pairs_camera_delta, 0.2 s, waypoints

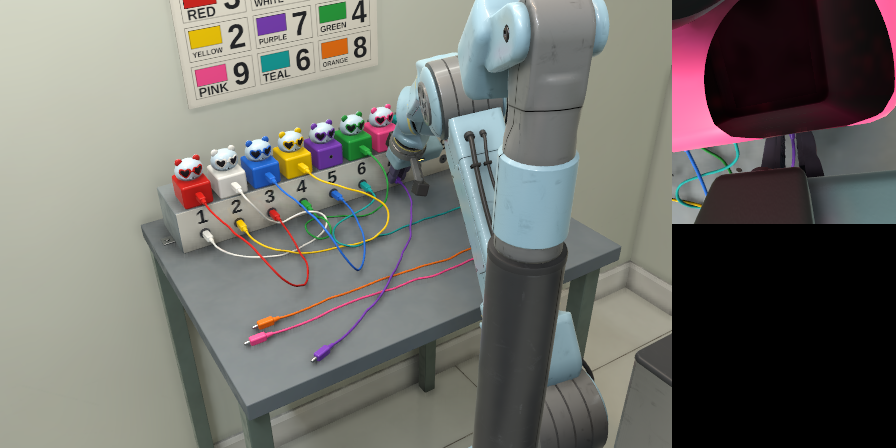R 117 -95 1340, -18 54 82, 88 -29 38, 11. Base. Camera 666, -5 -85 -52

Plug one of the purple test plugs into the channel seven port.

position x=-4 y=-4 z=+8 rotation rx=+0.5 ry=-0.1 rz=+0.0 grip=-11 | base forward=+0 left=+0 turn_left=+0.0
